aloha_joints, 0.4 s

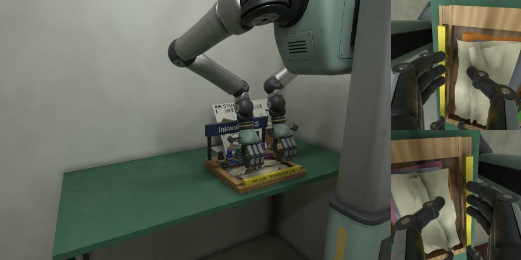R joints 75 22 -121 105 -60 -8 -9, 307 -99 86, -26 0 -97, -97 0 26, 33, tips 0 -27 145, 23 23 147, 0 24 147, -23 23 147. L joints 74 17 -119 103 -61 -9 -6, 308 71 86, -24 1 -97, 97 -1 -24, 32, tips 0 26 145, 23 -24 146, 0 -23 147, -23 -23 147. Torso joints 919. Base. Camera -445 653 490, 88 -40 -26, -42 -91 -3
[1.292, 0.304, -2.085, 1.804, -1.070, -0.150, -0.109, 0.26, 0.000, 0.026, 0.145, 0.023, -0.024, 0.146, 0.000, -0.023, 0.147, -0.023, -0.023, 0.147, 1.307, 0.384, -2.108, 1.840, -1.044, -0.140, -0.154, 0.26, 0.000, -0.027, 0.145, 0.023, 0.023, 0.147, 0.000, 0.024, 0.147, -0.023, 0.023, 0.147, 0.919, 0.000, 0.000, 0.000]

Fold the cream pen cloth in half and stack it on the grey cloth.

[1.307, 0.295, -2.075, 1.733, -1.070, -0.119, -0.158, 0.11, 0.000, 0.016, 0.144, 0.023, -0.017, 0.146, 0.000, -0.015, 0.146, -0.023, -0.015, 0.146, 1.330, 0.363, -2.106, 1.768, -1.043, -0.106, -0.202, 0.09, 0.000, -0.015, 0.145, 0.023, 0.012, 0.147, 0.000, 0.012, 0.147, -0.023, 0.012, 0.147, 0.920, 0.000, 0.000, 0.000]
